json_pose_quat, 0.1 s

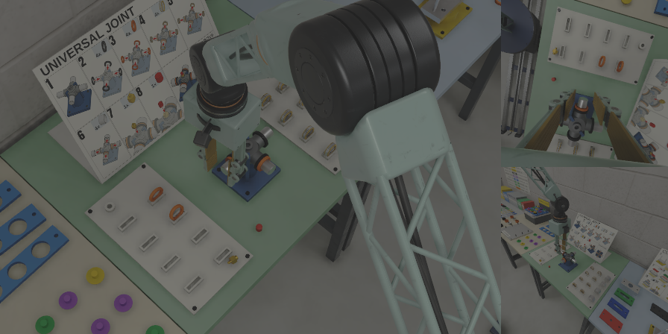R 810 -282 116, 0 0 -100, 99 12 0, 48. Base. Camera 293 255 1359, 33 -40 -86, -74 -68 3
{"arm": {"position": [0.810, -0.282, 0.116], "rotation": [0.002, 0.664, 0.747, 0.001], "gripper": 0.048}, "base": [0.000, 0.000, 0.000]}

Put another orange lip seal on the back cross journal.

{"arm": {"position": [0.816, -0.243, 0.119], "rotation": [0.001, 0.538, 0.843, 0.001]}}
